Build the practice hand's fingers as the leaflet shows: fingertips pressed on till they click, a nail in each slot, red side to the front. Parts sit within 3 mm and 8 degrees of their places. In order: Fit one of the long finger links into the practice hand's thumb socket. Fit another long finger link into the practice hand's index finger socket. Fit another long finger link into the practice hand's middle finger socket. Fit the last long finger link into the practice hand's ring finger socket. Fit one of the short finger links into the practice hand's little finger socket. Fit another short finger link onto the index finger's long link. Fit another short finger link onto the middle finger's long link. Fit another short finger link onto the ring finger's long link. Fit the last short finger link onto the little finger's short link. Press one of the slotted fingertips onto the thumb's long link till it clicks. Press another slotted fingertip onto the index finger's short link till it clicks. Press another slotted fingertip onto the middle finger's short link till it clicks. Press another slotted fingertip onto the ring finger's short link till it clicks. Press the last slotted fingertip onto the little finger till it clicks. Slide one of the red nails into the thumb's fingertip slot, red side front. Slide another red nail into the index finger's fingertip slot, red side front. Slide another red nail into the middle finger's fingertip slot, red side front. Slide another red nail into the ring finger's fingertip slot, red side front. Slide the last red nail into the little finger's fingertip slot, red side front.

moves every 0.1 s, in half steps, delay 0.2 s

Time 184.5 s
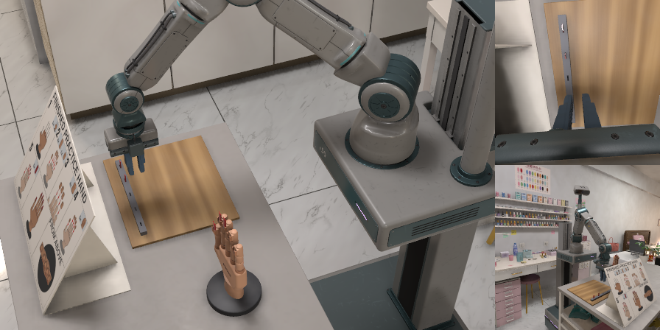C545 R430843586500600500593500536014e494724602

R472530538
R484516521
R491508509
hold
R500500500
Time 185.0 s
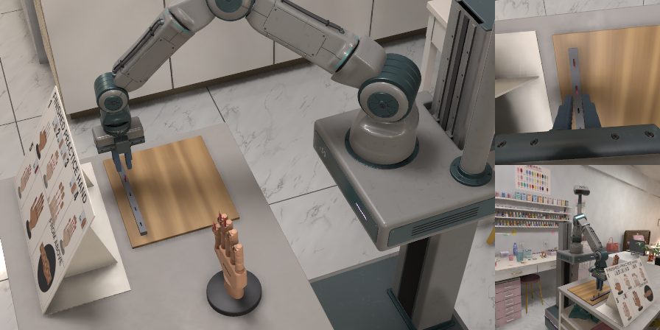C545 R421852597500600500594500535014e488737608

hold
hold
hold
R500506500
R500514500
R500526500
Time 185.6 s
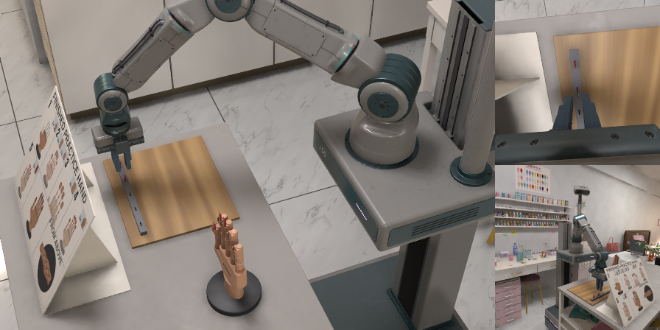C545 R421852597500600500594500535014e488738608

R500530500
R500528500
R500518500
R500510500
hold
